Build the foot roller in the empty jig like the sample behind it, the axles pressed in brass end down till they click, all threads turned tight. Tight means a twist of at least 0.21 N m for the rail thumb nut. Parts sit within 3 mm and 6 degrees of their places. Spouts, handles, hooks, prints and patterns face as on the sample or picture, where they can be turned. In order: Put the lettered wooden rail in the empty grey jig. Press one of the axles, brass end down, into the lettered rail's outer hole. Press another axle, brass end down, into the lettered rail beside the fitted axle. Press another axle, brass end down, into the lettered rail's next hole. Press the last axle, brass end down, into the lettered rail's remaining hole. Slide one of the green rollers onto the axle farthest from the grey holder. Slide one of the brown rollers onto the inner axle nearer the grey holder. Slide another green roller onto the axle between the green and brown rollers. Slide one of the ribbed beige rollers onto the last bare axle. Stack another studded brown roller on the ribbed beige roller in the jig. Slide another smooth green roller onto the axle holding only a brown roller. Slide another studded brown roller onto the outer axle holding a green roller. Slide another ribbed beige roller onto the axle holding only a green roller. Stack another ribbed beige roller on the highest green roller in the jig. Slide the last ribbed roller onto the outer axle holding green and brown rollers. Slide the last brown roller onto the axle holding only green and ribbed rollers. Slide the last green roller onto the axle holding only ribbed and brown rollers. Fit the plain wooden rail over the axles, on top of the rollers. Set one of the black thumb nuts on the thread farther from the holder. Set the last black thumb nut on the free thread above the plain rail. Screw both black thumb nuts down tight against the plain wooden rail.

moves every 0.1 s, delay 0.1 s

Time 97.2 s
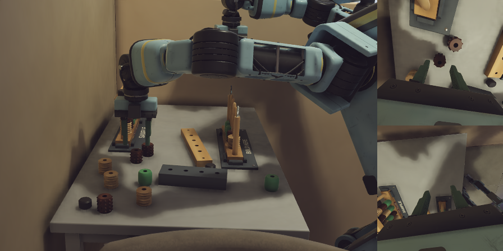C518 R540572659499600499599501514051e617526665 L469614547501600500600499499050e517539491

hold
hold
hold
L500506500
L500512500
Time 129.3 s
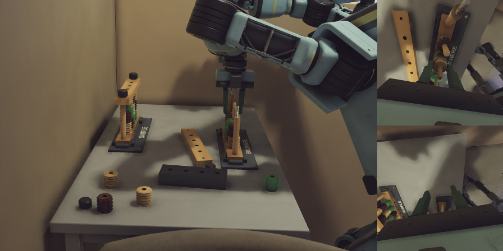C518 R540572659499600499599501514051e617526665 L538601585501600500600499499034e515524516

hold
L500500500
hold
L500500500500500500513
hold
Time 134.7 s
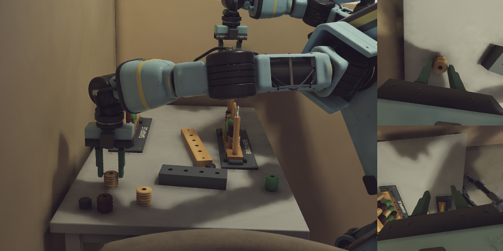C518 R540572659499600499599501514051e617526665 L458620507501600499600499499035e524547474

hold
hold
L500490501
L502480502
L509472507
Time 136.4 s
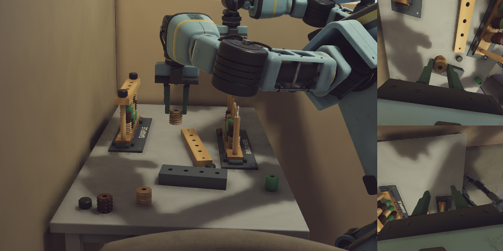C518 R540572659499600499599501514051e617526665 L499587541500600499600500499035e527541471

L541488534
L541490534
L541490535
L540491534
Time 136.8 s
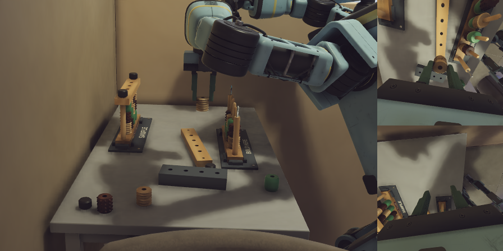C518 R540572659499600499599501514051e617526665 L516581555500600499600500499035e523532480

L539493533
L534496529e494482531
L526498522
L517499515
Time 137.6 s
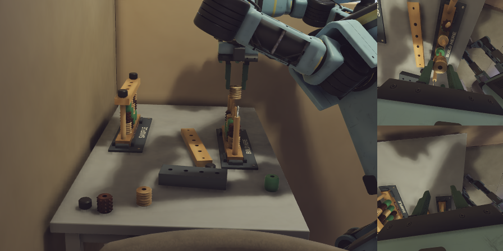C518 R540572659499600499599501514051e617526665 L538578574500600499600500499035e520519500

hold
hold
L500505500
L500510500
L500513500
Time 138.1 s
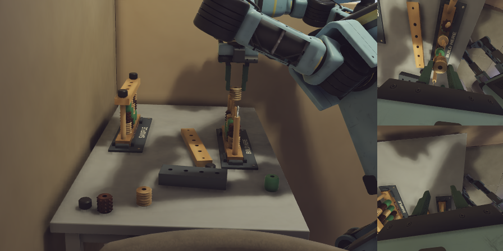C518 R540572659499600499599501514051e617526665 L538579574500600499600500499035e520519500

L500515500
L500521500
L500527500
L500525500
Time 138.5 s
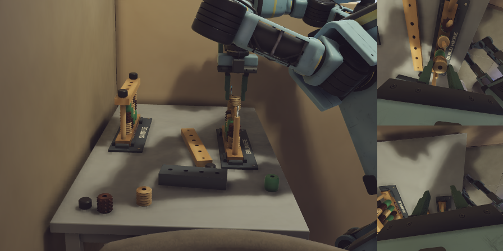C518 R540572659499600499599501514051e617526665 L538588574501600499600499499035e519521501

L500517500
L500509500
Le498505499
hold
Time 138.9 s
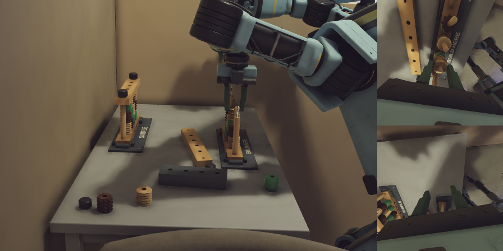C518 R540572659499600499599501514051e617526665 L538594574500600499600500499035e517524502

hold
L500499500500500500512
hold
L500500500
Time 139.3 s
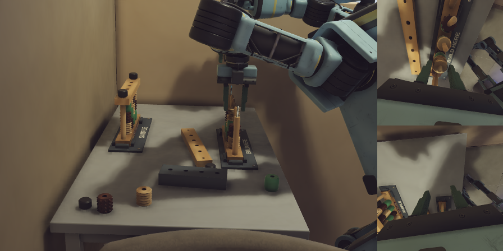C518 R540572659499600499599501514051e617526665 L538594574501600500600499499046e517525502

hold
L500499500
L500491500
L500481500
L499472498
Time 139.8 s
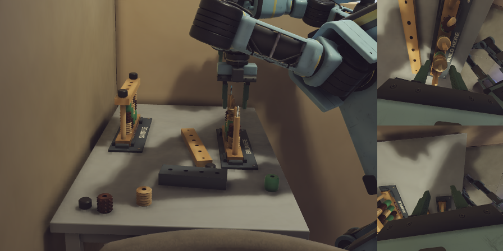C518 R540573659499600499599501514051e617526665 L538591574501600499600499499047e517524501

L497467495
L491471486
L484479477500500500503
L477489466e508519462
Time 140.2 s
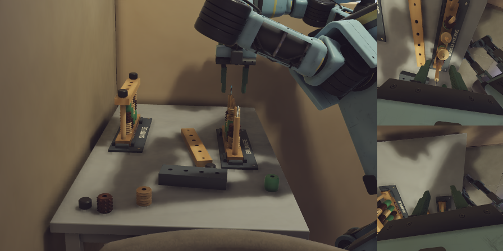C518 R540572659499600499599501514051e617526665 L535579570501600500600499499047e520521496

L472498458e509531457
L471506456
L471513457
L471517457
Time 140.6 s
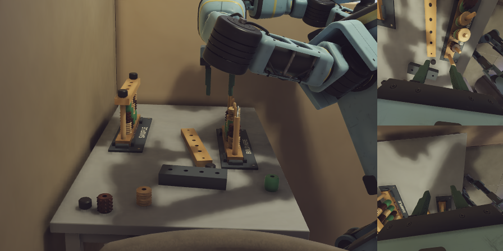C518 R540572658499600499599501514051e617526665 L524579552501600500600499499050e524532478

L472520457
L472523458
L472525459
L473525460
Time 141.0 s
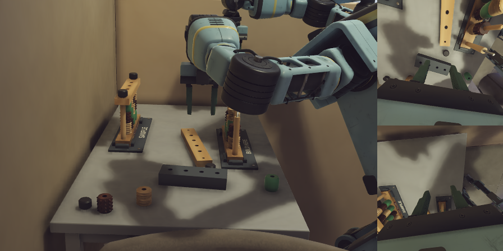C518 R540572659499600499599501514051e617526665 L511588533501600500600499499050e533548463

L473526460
L474527460e519521486
L473527460e518517488
L473526460e515514491
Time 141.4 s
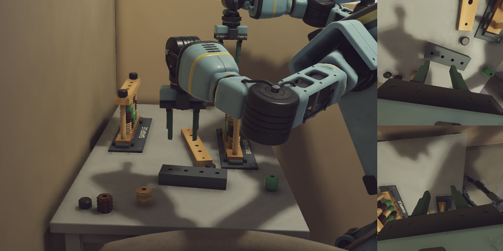C518 R540572659499600499599501514051e617526665 L500599516501600500600499499050e542560456

L473525460e513510492
L473524460
L473521460
L476515465
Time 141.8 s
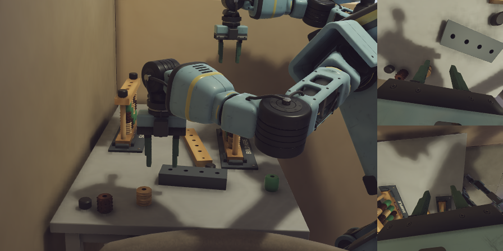C518 R540572659499600499599501514051e617526665 L488610498501600500600499499050e547565452

L481509472
L487504481
L492501489
L496500496
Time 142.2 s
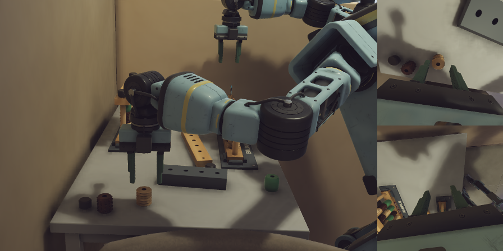C518 R540572659499600499599501514051e617526665 L481614487501600500600499499050e548566452

hold
hold
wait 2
L500506500
L500512500
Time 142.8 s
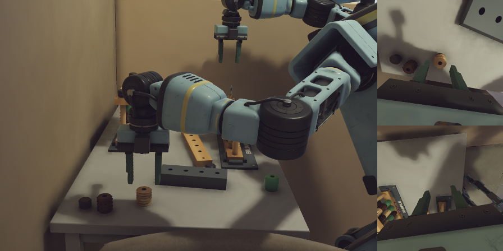C518 R540572659499600499599501514051e617526665 L481614487501600500600499499050e548566452

L500514499
L500512500
L500507500
hold
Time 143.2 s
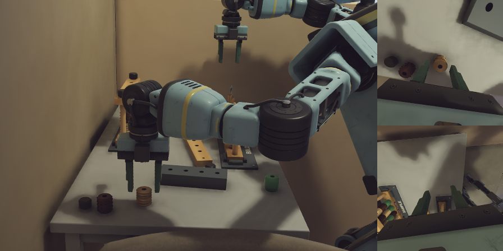C518 R540572659499600499599501514051e617526665 L481619487501600500600499499050e548566452

hold
L500500500500500500473
hold
hold
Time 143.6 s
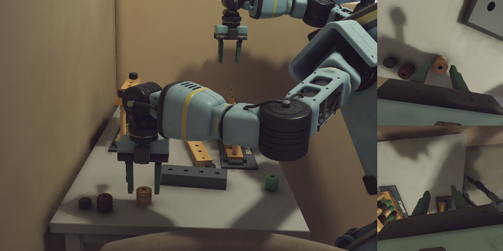C518 R540572659499600499599501514051e617526665 L481620487501600500600499499043e548567452

hold
hold
hold
L500491500
L502480502
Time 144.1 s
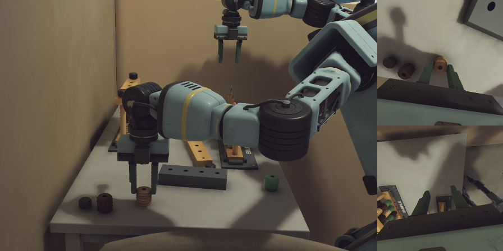C518 R540572659499600499599501514051e617526665 L481619486501600500600499499034e548567452

L509471508
L517466515
L523466523
L527469529
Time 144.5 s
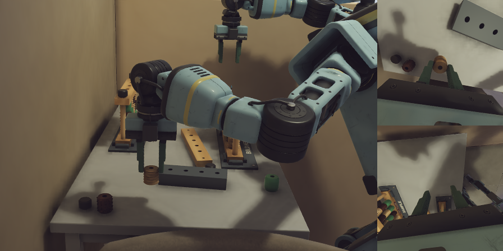C518 R540572659499600499599501514051e617526665 L486606491500600500600500499034e549567451

L530472533e496492501
L530475536e492491504
L529478539e488488506
L528480542
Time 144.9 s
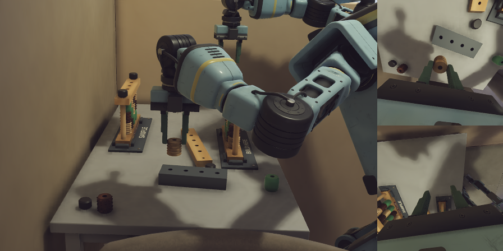C518 R540572659499600499599501514051e617526665 L498594506500600499600500499034e547565452

L527483543
L526484544
L525486545
L524487547
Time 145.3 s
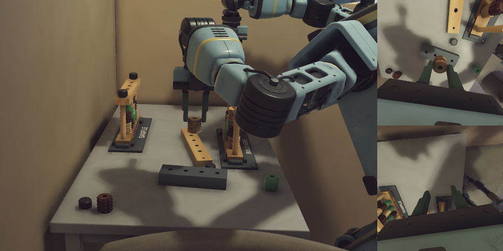C518 R540572659499600499599501514051e617526665 L510586525500600499600500499034e539557457

L522489549
L521490549
L520491550
L519493551
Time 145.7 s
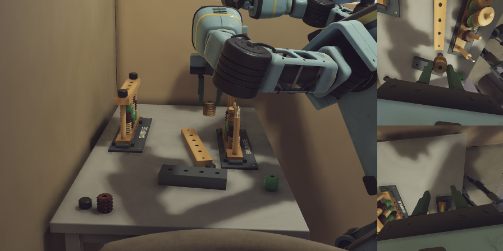C518 R540572659499600499599501514051e617526665 L520581545500600499600500499034e529542469

L518495551
L518496551e485469549
L517496552e487474552
L517497552e490478553
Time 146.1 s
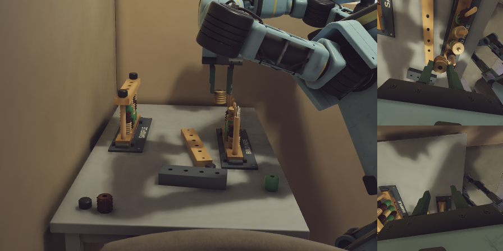C518 R540572659499600499599501514051e617526665 L528579567500600499600500499034e521526488

L517498552
L517499549
L515500542
L513500532
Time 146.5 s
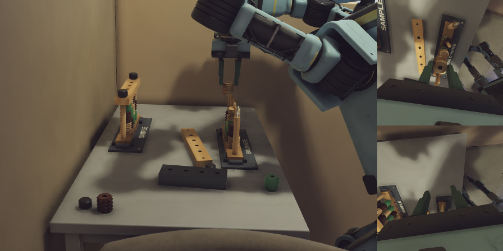C518 R540573659499600499599501514051e617526665 L535578589500600499600500499034e519517512

L509500521
L506500512
L502500506
hold
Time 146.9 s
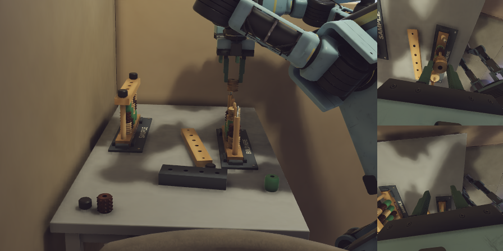C518 R540572659499600499599501514051e617526665 L538578597500600499600500499034e520514523

hold
hold
hold
L500505500
L500511499e496509501
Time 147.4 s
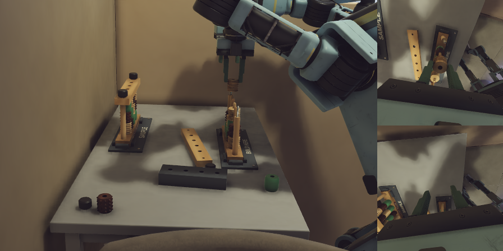C518 R540572659499600499599501514051e617526665 L538578597500600500600500499034e520514523

L500513499e496509501
L500514500
L500521500
L500527500
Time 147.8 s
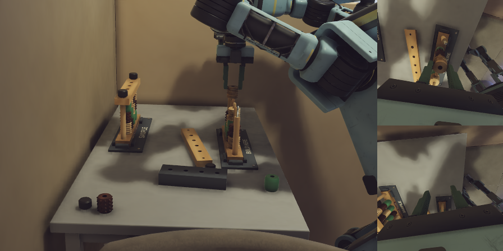C518 R540572659499600499599501514051e617526665 L538585597500600500600500499034e518516524

L500524500
L500518500
L500509500
hold
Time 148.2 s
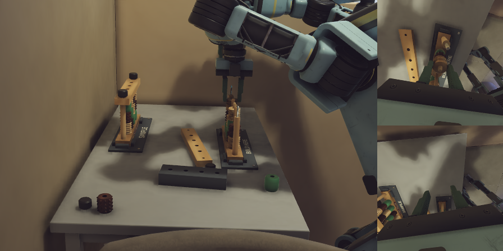C518 R540572659499600499599501514051e617526665 L538594597500600499600500499034e517520526

L500500500
hold
L500500500500500500513
hold
hold
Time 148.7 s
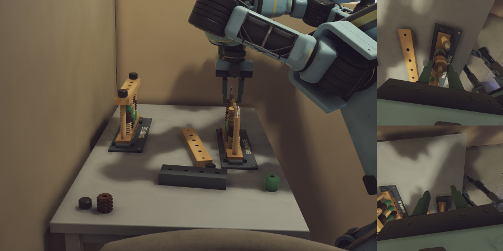C518 R540572659499600499599501514051e617526665 L538594597500600500600500499043e517520526

hold
L500498500
L500490500
L500481500
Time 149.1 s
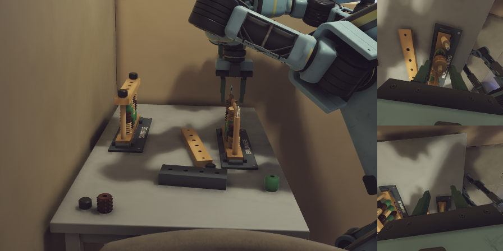C518 R540572659499600499599501514051e617526665 L538593597500600500600500499047e517520526

L499473498500498500500
L497469495500497500500e503492489
L490471485500495500500
L482477474500492500503
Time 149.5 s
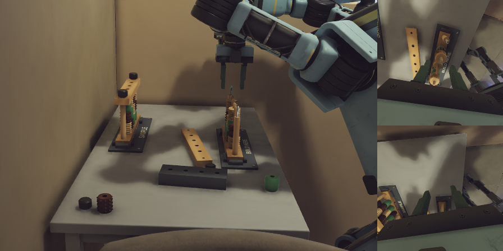C518 R540572659499600499599501514051e617526665 L537581595500600500600500502047e519516522

L476485464500491500500
L473493458500490500500
L471499455499489500500
L471503455499490500500e504521454
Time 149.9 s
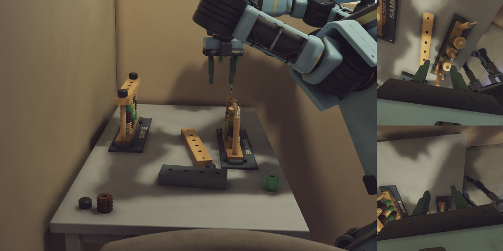C518 R540572659499600499599501514051e617526665 L526576579501600500599499517050e519518505

L470507455500490500500e505528455
L470509455500489500500
L471511456499489500500
L471513456499490500500
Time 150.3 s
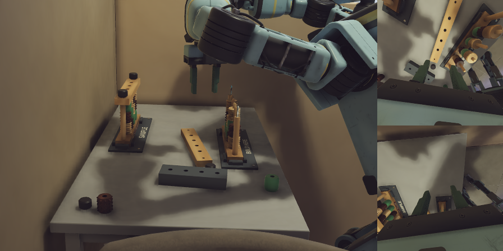C518 R540572659499600499599501514051e617526665 L513579559501600501594499533050e522528485

L471515456499490500500
L471516456500489500500
L472516458500489501500
L472517458499490501500
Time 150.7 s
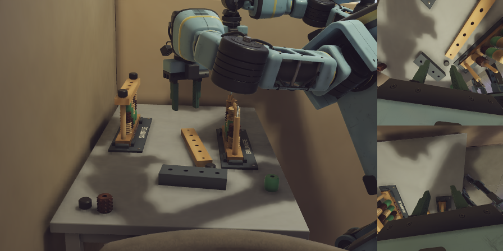C518 R540572659499600499599501514051e617526665 L501586539502600501588498547050e528540470

L472519457499491500500
L472519458500493500500
L472519458
L472519459499499501500
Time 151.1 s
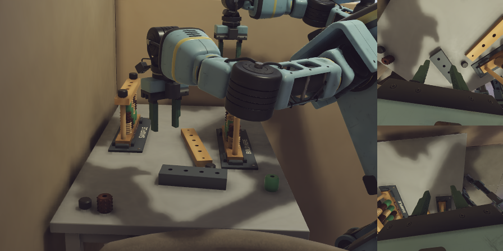C518 R540572659499600499599501514051e617526665 L489594521502600501582498558050e534551462

L473519459
L472519458e507506493
L472519458
L472519458
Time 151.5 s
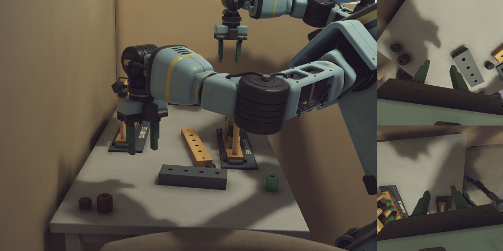C518 R540572659499600499599501514051e617526665 L476603502501600500581499558050e538556458

L472518459
L472517460
L476514466
L480511472
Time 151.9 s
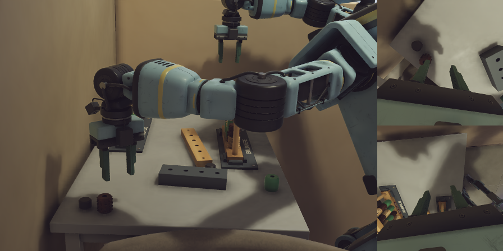C518 R540572659499600499599501514051e617526665 L465611484502600500581499558050e537556459

L486506482
L492503490
L496501496
hold
